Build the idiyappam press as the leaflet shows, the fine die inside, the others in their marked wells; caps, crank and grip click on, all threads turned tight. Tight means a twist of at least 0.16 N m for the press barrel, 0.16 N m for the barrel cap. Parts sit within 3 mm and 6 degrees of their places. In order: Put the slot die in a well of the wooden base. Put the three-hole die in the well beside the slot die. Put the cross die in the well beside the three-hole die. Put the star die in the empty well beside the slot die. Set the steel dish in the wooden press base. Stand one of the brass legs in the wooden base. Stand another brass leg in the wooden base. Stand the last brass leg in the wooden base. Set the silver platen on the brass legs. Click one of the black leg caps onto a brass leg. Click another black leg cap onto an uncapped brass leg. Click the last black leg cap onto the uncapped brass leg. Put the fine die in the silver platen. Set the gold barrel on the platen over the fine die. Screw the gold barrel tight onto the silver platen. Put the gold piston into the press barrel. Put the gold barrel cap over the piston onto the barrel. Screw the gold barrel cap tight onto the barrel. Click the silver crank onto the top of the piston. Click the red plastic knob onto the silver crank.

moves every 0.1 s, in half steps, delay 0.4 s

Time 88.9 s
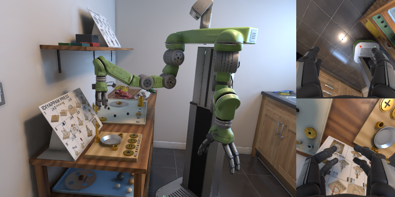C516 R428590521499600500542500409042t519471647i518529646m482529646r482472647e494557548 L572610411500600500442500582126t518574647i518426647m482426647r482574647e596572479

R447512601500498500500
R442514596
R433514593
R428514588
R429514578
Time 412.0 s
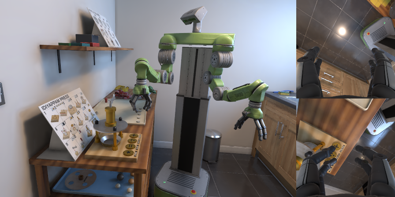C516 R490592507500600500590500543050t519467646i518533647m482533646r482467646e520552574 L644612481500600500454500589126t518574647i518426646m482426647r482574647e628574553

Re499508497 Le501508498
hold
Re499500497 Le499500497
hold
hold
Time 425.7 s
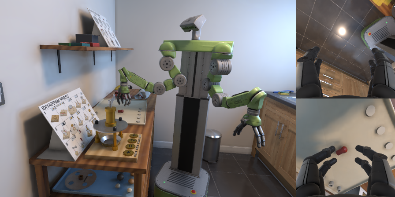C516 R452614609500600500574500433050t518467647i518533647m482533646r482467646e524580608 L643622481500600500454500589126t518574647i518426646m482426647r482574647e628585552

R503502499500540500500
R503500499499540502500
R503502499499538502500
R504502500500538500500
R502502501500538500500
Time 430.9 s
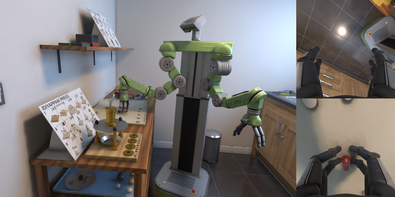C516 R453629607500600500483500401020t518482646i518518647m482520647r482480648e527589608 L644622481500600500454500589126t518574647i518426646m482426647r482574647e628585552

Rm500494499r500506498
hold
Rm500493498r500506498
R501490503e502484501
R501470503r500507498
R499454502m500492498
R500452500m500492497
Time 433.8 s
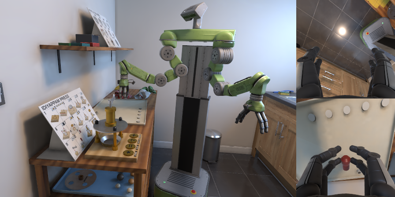C516 R453598607500600500483500401020t518482647i518518647m482519647r482481647e525562608 L644600481500600500454500589126t518574647i518426646m482426647r482574647e628565552

Rr500514495e503482499 Le501482503
R500494500m500486496r500514495
R500498500
Rr500515495
Rm500485495
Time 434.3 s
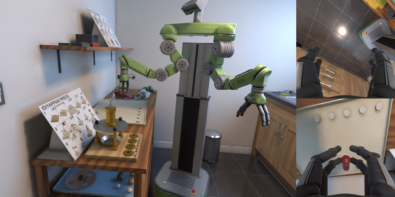C516 R453589607500600500483500401020t518482647i518518647m482519647r482481647e526552608 L643591481500600500454500589126t518574647i518426646m482426647r482574647e628554552

R501498503500498500500 L501498503
R486498508500490500500
R465496514500478500500
R447500516500468500500m500484494r500516494
R436506516499464502500
R433512508499462502500
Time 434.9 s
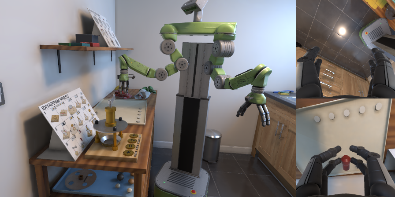C516 R453589607500600500483500401020t518482647i518518647m482519647r482481647e526551608 L644591481500600500454500589126t518574647i518426646m482426647r482574647e628553552

R434514498499460502500
R444514478501460503500m500484494
R458512460501460503500m500483494
R477508442499460502500r500517494
R495502434499460502500m500483493
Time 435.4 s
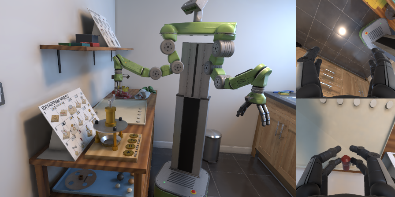C516 R439590610500600500511500401020t518482647i518518647m482519647r482481647e513549609 L643591481500600500454500589126t518574647i518426646m482426647r482574647e628553552

R510498431499460502500
R516492431499460502500
R519490434500460500500m500483493
R521488435500460500500m500482493r500518493
R523486436500460500500
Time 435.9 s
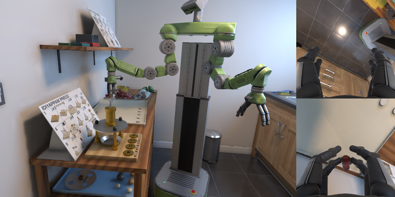C516 R430593599500600500545500411020t518482647i518518647m482519647r482481647e504549605 L643591481501600500454500589126t518574647i518426646m482426647r482574647e628553552

R524484437498462499500
R524484437498462499500
R526482437498460499500
R526482437500460500500r500519493
R526478439500460500500
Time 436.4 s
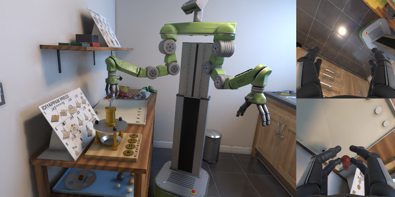C516 R434591582500600501572501430020t518482647i518518647m482518647r482481647e506547600 L643591481500600500454500589126t518574647i518426646m482426647r482574647e628553552

R526478439498462499500m500481493r500519492
R526476439498462499500
R526476439498460499500
R525476441500460500500r500520492
R527476442500460500500
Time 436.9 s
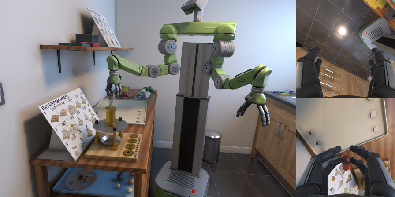C516 R440587564500600501593501464020t518482647i518518647m482518647r482481647e508543595 L644591481500600500454500589126t518574647i518426646m482426647r482574647e628553552

R526472439497460501500
R525472441498462499500m500480492
R525472441498462499500
R525472441500460500500
R524472443500460500500
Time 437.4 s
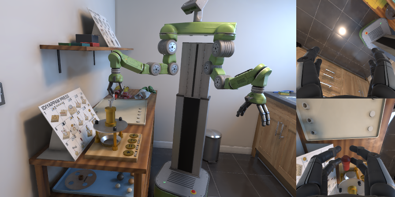C516 R447581547500600501600500499020t518482647i518518647m482519647r482482647e508538590 L643591481500600500454500589126t518574647i518426646m482426647r482574647e628553552

R524470443498460499500
R522468442498462499500m500479492r500521492
R522468442500462500500
R522466442499460502500
R522466444498460499500
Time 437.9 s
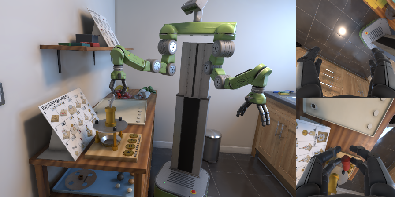C516 R453574531500600501594500534020t518482647i518518647m482519647r482482647e507532582 L644591481500600500454500589126t518574647i518426646m482426647r482574647e628553553

R522466444498462499500m500479491r500521491
R520464443498462499500
R520464443498460499500
R519464445497460501500m500478491
R519464445499460502500r500522491
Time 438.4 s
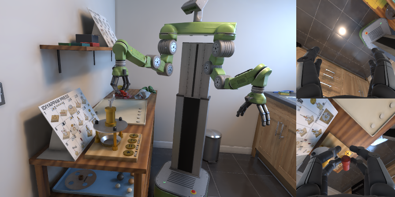C516 R459566516500600501576500565020t518482647i518518647m482519647r482482647e506524573 L644591481500600500454500589126t518574647i518426646m482426647r482574647e628553553

R517462444500460500500
R517460444498462499500
R513464449498466499500
R509470459497470501500
R507480475497480501500
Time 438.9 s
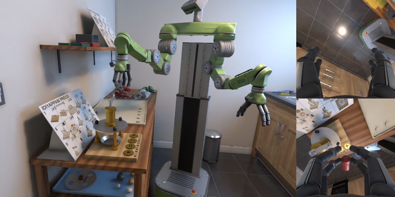C516 R464557500500600501548500588020t518482647i518518647m482518647r482482647e505514562 L644591481500600500454500589126t518574647i518426646m482426647r482574647e628553553

Rm500477491
Rr500523491
hold
hold
Rm500477490e492530486
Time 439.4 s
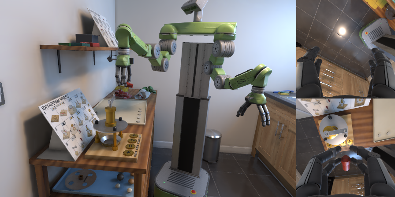C516 R467549488500600500522500598020t518482647i518518647m482518647r482482647e504506553 L644591481500600500454500589126t518574647i518426646m482426647r482574647e628553553

Rr500523490
hold
hold
R497498503504500517500m500476490r500524490e512520492 Le501498498
R494498504507500531500
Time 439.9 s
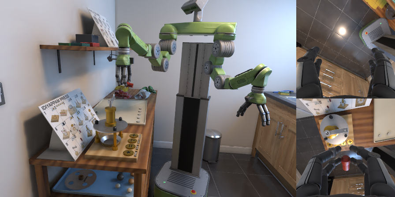C516 R467549488500600500520500598020t518482647i518518647m482518647r482482647e504506553 L644591481500600500454500589126t518574647i518426646m482426647r482574647e628553553

R494500504509500538500
R494498504508500540500
R494500504508500540500
R492500503508500540500
R490502505508500540500
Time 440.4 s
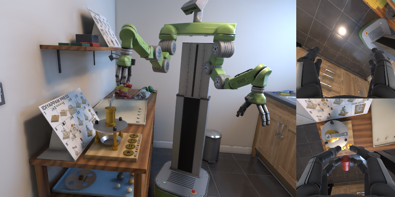C516 R466549488489599502520500598020t518482647i518518647m482518647r482482647e506510552 L643591481500600500454500589126t518574647i518426646m482426647r482574647e628553553

R490500505508500540500
R492500503508500540500
R492502503508500540500m500475489r500525489
R492504505508500540500
R492502505508500540500
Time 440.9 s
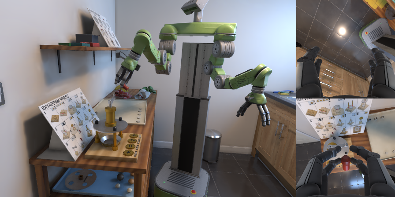C516 R462549489452587510520500598020t518482647i518518647m482518647r482482647e515516552 L644591481500600500454500589126t518574647i518426646m482426647r482574647e628553553

R492502505508500540500
R490502505508500540500
R490504505508500540500
R490504505508500540500
R490504505508500540500r500526489
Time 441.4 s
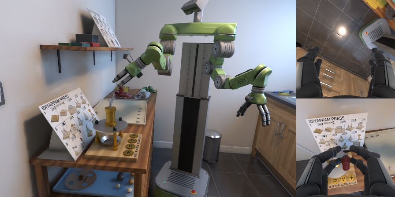C516 R459549489425564516521500598020t518482647i518518647m482518647r482482647e522524553 L644591481500600500454500589126t518574647i518426646m482426647r482574647e628553553

R487502506508500540500m500474489
R487504506509500538500
R489504506508500535500
R494502504504500523500
hold
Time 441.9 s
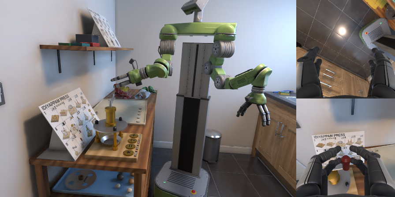C516 R456549490409536519521500598020t518482647i518518647m482518647r482482647e526533554 L644591481500600500454500589126t518574647i518426646m482426647r482574647e628553553

Rr500526488
Rm500474488
hold
hold
R498498506m500473488
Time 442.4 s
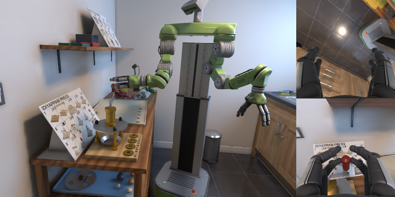C516 R454549490403512521521500598020t518482647i518518647m482518647r482482647e527538554 L644591481500600500454500589126t518574647i518426646m482426647r482574647e628553553

Rr500527488
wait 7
R501500503m500472488
R503504503498500499500
R503508503
R501512503m500472487r500528487
R499514502
R499516504
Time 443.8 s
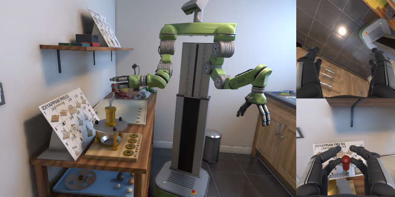C516 R454549490403513521521500598020t518482647i518518647m482518647r482482647e527538554 L644591481500600500454500589126t518574647i518426646m482426647r482574647e628553553

R499518504
R499520504
R499518502
R501514503
R501508503
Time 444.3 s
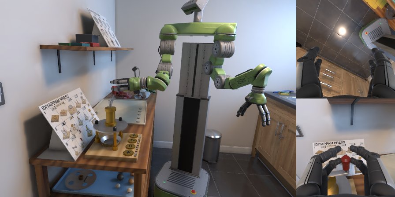C516 R454553490403513521521500598020t518482647i518518647m482518647r482482647e527539554 L644591481500600500454500589126t518574647i518426646m482426647r482574647e628553553

R500504504
Rr500529487
hold
Rt500498500i500503500m500474487r500526487
Rt500492500i500508500m500480489r500520489
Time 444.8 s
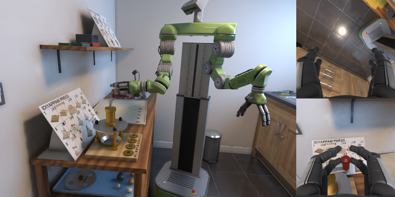C516 R454557490403513521521500598020t518482647i518518647m482518647r482482647e527541554 L644591481500600500454500589126t518574647i518426646m482426647r482574647e628553553

Rt500488500i500513500m500486491r500514491
Rm500489492r500512492
Rm500491494r500510494
Rm500492496r500507496
Rm500494497r500505497
Rm500496498r500503498
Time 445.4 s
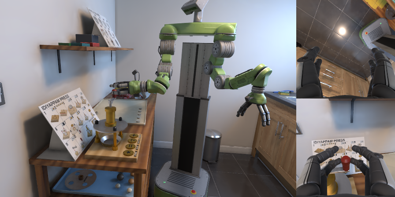C516 R454557490403513521521500598037t518473647i518526647m482519645r482481645e527541554 L644591481500600500454500589126t518574647i518426646m482426647r482574647e628553553

Rm500498499r500502499
Rm500500501r500500501
R504498501m500502501r500498501
R520492497m500504502r500496502
R538488495498500499500m500505502r500495502
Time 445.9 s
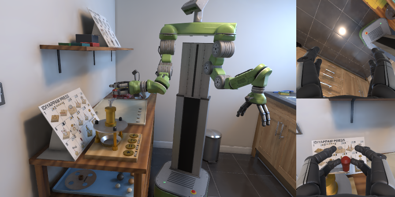C516 R454557490403513521521500598045t518470647i518531647m482519643r482480643e527541554 L644591481500600500454500589126t518574647i518426646m482426647r482574647e628553553

R538486495496500488500m500508502r500492502
R527490497493500474500m500507502r500493502
R513488501492500465500
R507492503492500460500
R504492501492500458500
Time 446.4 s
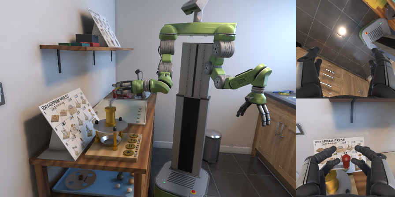C516 R459556489403514520521501598045t518470647i518531647m482524645r482476645e528540553 L644591481500600500454500589126t518574647i518426646m482426647r482574647e628553553

R504490501492500460500m500501500
R504490501492500460500
R506490502492500460500
R503490503492500460500
R503490503490500460500
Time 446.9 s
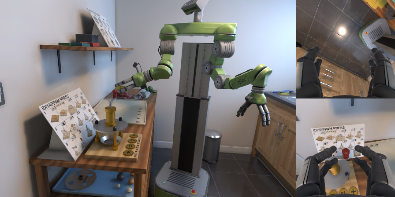C516 R463554488413546518521500598045t518470647i518531647m482530647r482470647e528534553 L644591481500600500454500589126t518574647i518426646m482426647r482574647e628553553

R501490503490500460500e471476493 Le501498498
R499488504492500460500e469474492
R499488504492500460500
R499488502492500460500
R499490504492500460500
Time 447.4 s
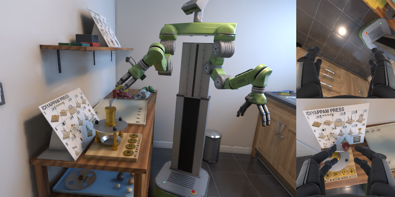C516 R465553488435574513521501598045t518470647i518531647m482530647r482470647e523526553 L644591481500600500454500589126t518574647i518426646m482426647r482574647e628553553

R499488504492500460500
R499488504492500460500
R496490505492500460500
R496490505490500460500
R497490503490500464500
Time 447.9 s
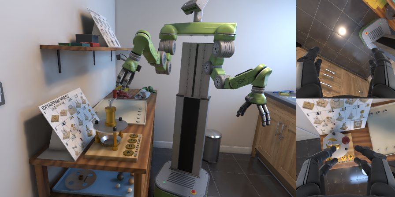C516 R465551488465593507521500598045t518470647i518531647m482530647r482470647e514518552 L644591481500600500454500589126t518574647i518426646m482426647r482574647e628553553

R499492504494500476500
hold
hold
hold
hold
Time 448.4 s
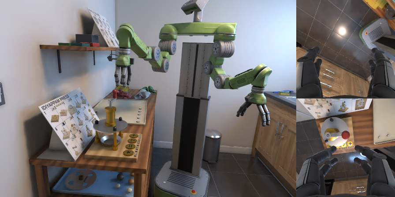C516 R466549488496600500521500598045t518470647i518531647m482530647r482470647e504511552 L644591481500600500454500589126t518574647i518426646m482426647r482574647e628553553

hold
R501500503 L499498502
hold
hold
hold
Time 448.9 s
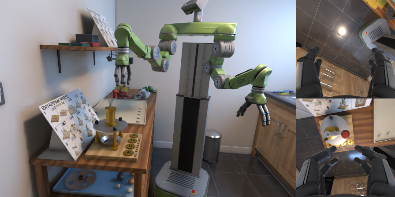C516 R466549488500600500521500598045t518470647i518531647m482530647r482470647e503510552 L644591481500600500454500589126t518574647i518426646m482426647r482574647e628553553

R499494502500514500500t500501500i500499500m500499500r500501500
R496490500500530500500i500498500
R491490501500538500500
R489496502500538500500m500499500
R487500501500538500500
R487502501500538500500
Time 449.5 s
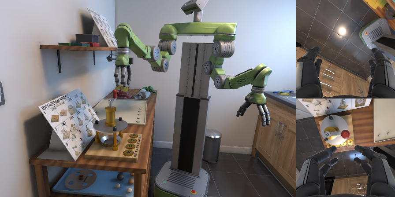C516 R466549488500600500522500598045t518470647i518531647m482530647r482470647e503510552 L644591481500600500454500589126t518574647i518426646m482426647r482574647e628553553

R487502501498536499500
R487504499498536499500
R489506502500538500500e491504495
R489506502500538500500e493500495
R489506502500536500500e493500495
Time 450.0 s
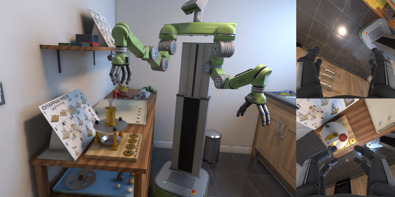C516 R463548487500600500556500583042t518471647i518529647m482529647r482471647e500511550 L644591481500600500454500589126t518574647i518426646m482426647r482574647e628553553

R489506502500536500500e491502495
R489506500500538500500e491504495
R491508501500538500500e493506495
R491508501499536502500e493504495
R491508501499536502500
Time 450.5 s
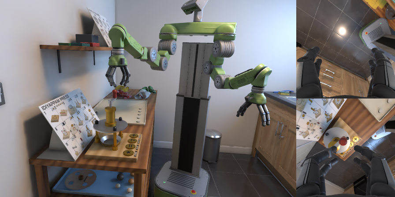C516 R459550487500600500580500560042t518471647i518529647m482529647r482471647e498512549 L644591481500600500454500589126t518574647i518426646m482426647r482574647e628553553

R490508503500538500500
R490508503498538499500e493504497
R490510503498538499500
R493512502500536500500
R495516502500528500500e497510497
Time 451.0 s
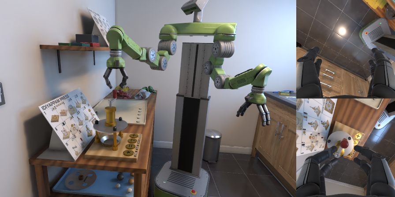C516 R456552486500600500596500530042t518471647i518529647m482529647r482471647e496513548 L644591481500600500454500589126t518574647i518426646m482426647r482574647e628553553

R497518501500520500500e500506500
R501512503500512500500e502506501
Re501504498
hold
R501498503
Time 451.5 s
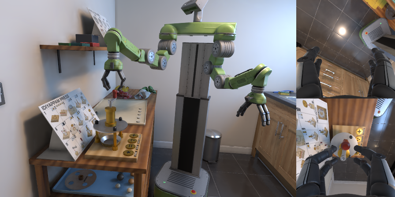C516 R454555486500600500600500498042t518471647i518529647m482529647r482471647e495515548 L643591481500600500454500589126t518574647i518426646m482426647r482574647e628553553

hold
Rt500503500i500497500m500497500r500503500
Rt500506500i500495500m500495500r500505500
Ri500495500m500495500r500505500
Rt500506500i500495500m500495500r500505500
Rt500506500i500495500m500495500r500505500
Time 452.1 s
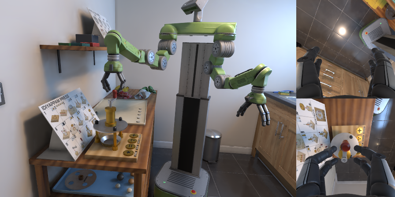C516 R454557486500600500600500492042t518471647i518529647m482529647r482471647e495516548 L644591481500600500454500589126t518574647i518426646m482426647r482574647e628553553

Rt500506500i500495500m500495500r500505500
Rt500506500i500495500m500495500r500505500
Rt500506500i500495500m500495500r500505500
Rt500506500i500495500m500495500r500505500
Rt500506500i500495500m500495500r500505500
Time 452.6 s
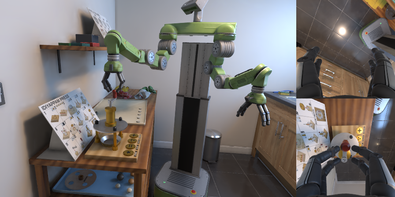C516 R454557486500600500600500493026t518480647i518522647m482522647r482478647e495516548 L644591481500600500454500589126t518574647i518426646m482426647r482574647e628553553

Rt500500499i500499500m500495500r500505500
Rt500499499m500495500r500505500
Rt500509497i500489496m500491497r500508497
hold
R500500504m500495497
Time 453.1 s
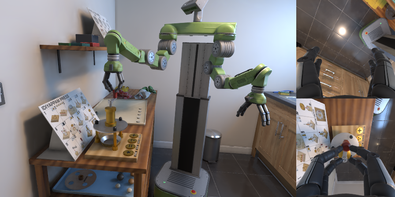C516 R454557486500600500600500493015t518487648i518517647m482515647r482485647e495516548 L644591481500600500454500589126t518574647i518426646m482426647r482574647e628553553

R500508504
R501516503t500506497
R501522503i500489496
R501528503
R499534502
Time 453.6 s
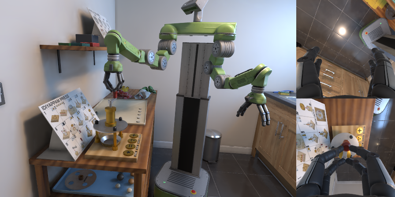C516 R454557486500600500600500493012t518489647i518517647m482507644r482492644e495516548 L644591481500600500454500589126t518574647i518426646m482426647r482574647e628553553

R499540502t500507498i500490497
R499540502
hold
hold
R499514502t500503500i500494499
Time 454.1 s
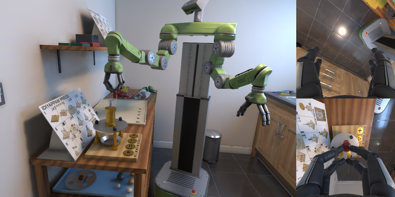C516 R454558486499600499600501492013t518489646i518517646m482507644r482493644e495517548 L644591482500600500454500589126t518574647i518426646m482426647r482574647e628553553

R499492502t500499500i500499500m500499500r500501500
R500488500i500501500m500501500r500499500
R501490503t500498499i500502500m500502500r500498500
R506496507t500498500i500503500m500503500r500497500
R508504507t500495500i500505500m500507501r500493501
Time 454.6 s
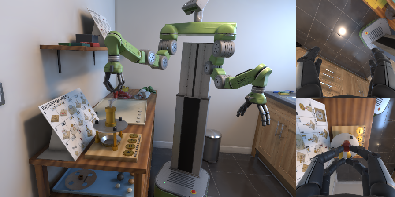C516 R454558486500600501600500492013t518489646i518518646m482507644r482493644e495517547 L644591482500600500454500589126t518574647i518426646m482426647r482574647e628553553

R507512505t500489501i500510500m500514502r500486502
R504516501t500484501i500515500m500520502r500481502
R500512500t500484501m500518502r500482502
Rt500490501r500488501
R499500502t500496500i500501500
